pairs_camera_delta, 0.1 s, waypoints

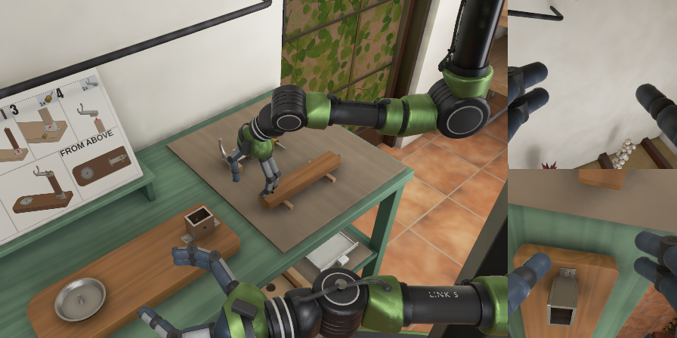R -6 34 1063, -9 83 55, 83 37 -42, 68, tips 0 -43 146, 12 42 147, -12 42 147. L -120 160 609, -92 -33 23, -40 71 -59, 72, tips 0 45 145, 12 -44 147, -12 -44 147. Base. Camera 859, -1 -74 -67

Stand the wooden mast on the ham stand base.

R: position x=+0 y=+0 z=+0 rotation rx=-0.2 ry=+0.9 rz=+0.2 grip=-1 thumb thumb_x=+0 thumb_y=+0 thumb_z=+0 index index_x=+0 index_y=+0 index_z=+0 middle middle_x=+0 middle_y=+0 middle_z=+0 | L: grip=-1 thumb thumb_x=+0 thumb_y=+0 thumb_z=+0 index index_x=+0 index_y=+0 index_z=+0 middle middle_x=+0 middle_y=+0 middle_z=+0 | base forward=-3 left=+0 turn_left=-1.2
